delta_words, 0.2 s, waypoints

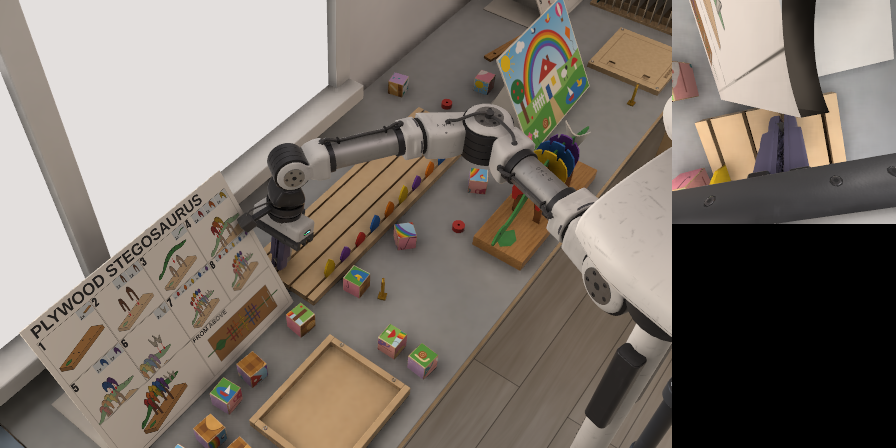R -120 1195 947, -13 98 -17, -78 0 62, 3. Base. Camera 1232, -1 75 66, 100 1 0

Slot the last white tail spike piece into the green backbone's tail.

R right 2 up 35 away 3 tipaway 0 close 3 B500500500
